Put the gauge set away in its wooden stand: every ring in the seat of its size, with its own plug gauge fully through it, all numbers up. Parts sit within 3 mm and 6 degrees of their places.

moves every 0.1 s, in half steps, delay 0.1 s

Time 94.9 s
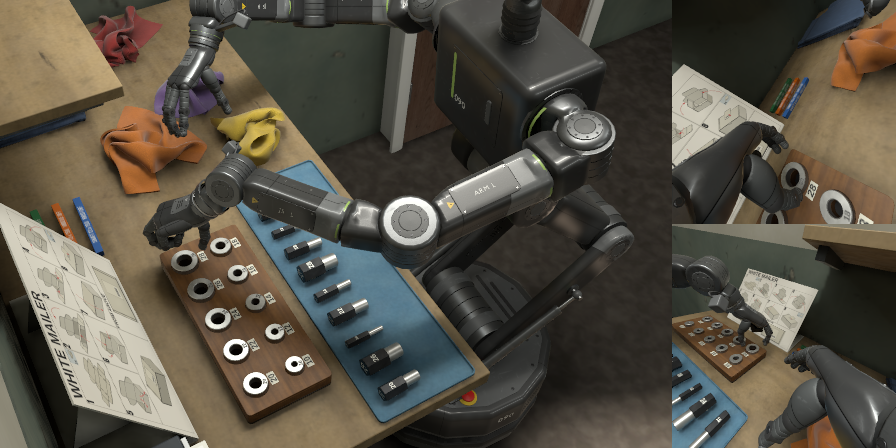C550 R439768536522589460431485430096t515488623i521606624m504606625r487607622l472604602e494762623 L431792477498600500599502488060t515491624i524416625m506416625r490460566l479461559e530746443

B518529470
B509514484
hold
hold
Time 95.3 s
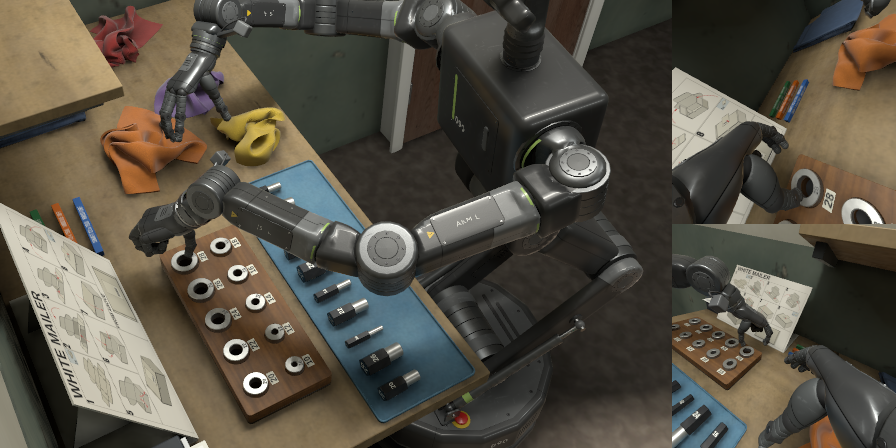C550 R438769535520589459427485434096t515488623i521606624m504606625r487607622l472604602e499762620 L427792476498600500598502483060t515491624i524416625m506416625r490460566l479461559e523746438

L503494504500500500500
L501500494
hold
hold
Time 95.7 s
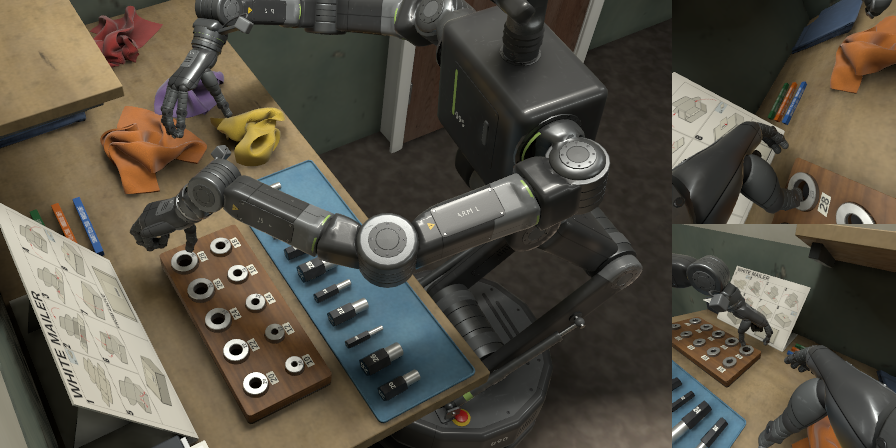C550 R438769535520589459427485434096t515488623i521606624m504606625r487607622l472604602e499762620 L427792477498600500599502483060t515491624i524416625m506416625r490460566l479461559e523746439

hold
hold
R503498499495500497500 L519494498504506500500t500499500m500501500
R504500497490502493500 L537490493510514498500
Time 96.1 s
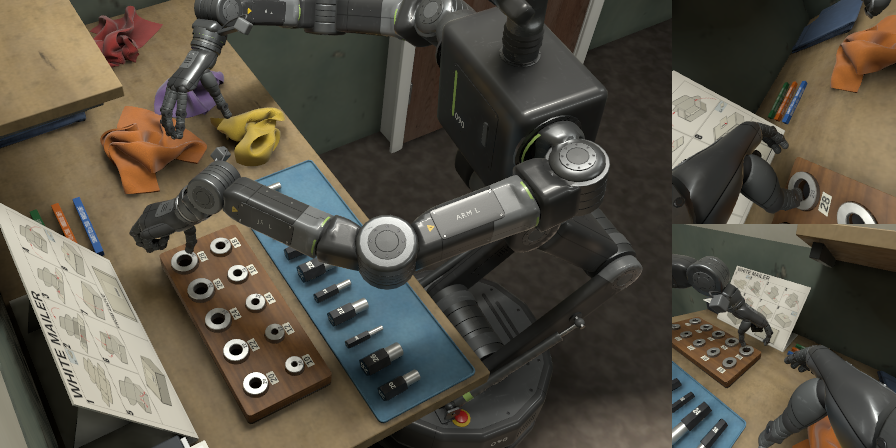C550 R438769536520588457427485434096t515488623i521606624m504606625r487607622l472604602e499762620 L428791478498600501598502482060t515491624i524416625m506416625r490460566l479461559e524746438

R504504497482504487500 L564488487517524497500
R505506498477504484500 L584486488522534495500
R505510498472504480500 L600490486525540494500
R505510498468504478500 L605494489528544493500
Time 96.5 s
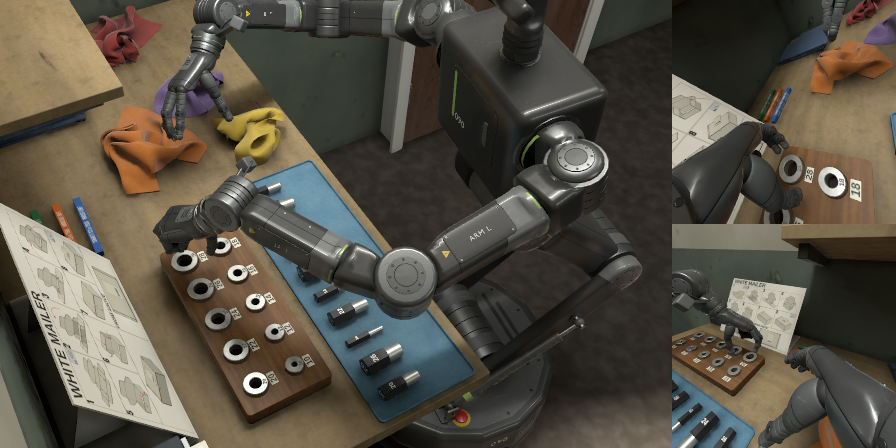C550 R439770535528578445423483438096t515488623i521606624m504606625r487607622l472604602e501766620 L443789476502599514593504462059t515490624i524416625m506417625r490460566l479461559e533752423

R504510497467506477500 L608498488530546493500
R504510497468506478500 L607498486530546493500
R504510497470504479500e520544483 L606498487529544492500e557534456
R505512498468504478500e521554475 L608500488529544492500e553532464
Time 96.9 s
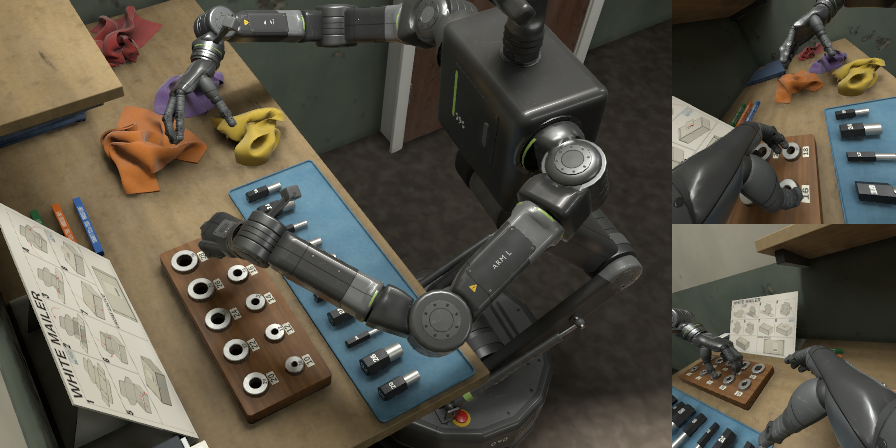C550 R440771534536559428419483445096t515488623i521606624m504606625r487607622l472604602e505773619 L464789474512595530577510438059t515490624i524416625m506417625r490460566l479461559e545760412

R506512496468504478500e523556471 L608500488530546493500e552534472
R505512498468506478500e524550474 L605504489530544493500e547536481
R505510498470506479500e524544474 L597510492528540493500
R505512498472504480500 L589520496523536494500
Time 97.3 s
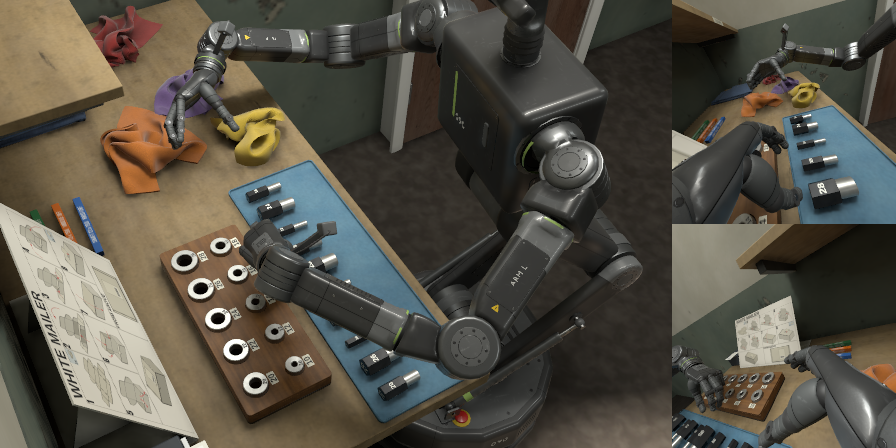C550 R441773533541536416414484451096t515488623i521606624m504606625r487607622l472604602e510784614 L485790473527587542557521421059t515490624i524416625m506417625r490460566l479461559e555766407

R504508495478502485500 L567524499515526496500
R504504497486502489500 L546526502508514497500
R503500499492502494500 L523516502504506497500
R503498499 L511506501
